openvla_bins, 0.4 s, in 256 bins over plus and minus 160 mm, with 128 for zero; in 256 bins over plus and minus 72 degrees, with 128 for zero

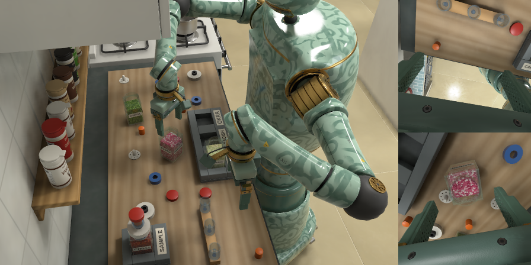R -93 -28 1257, 0 70 71, -57 59 -58, 82. L 95 131 987, 1 70 71, -18 -70 69, 110. Base. Camera 1037, 0 -70 -71

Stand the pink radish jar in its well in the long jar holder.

127 144 144 128 128 129 190 128 128 128 128 128 128 255 128 128 128
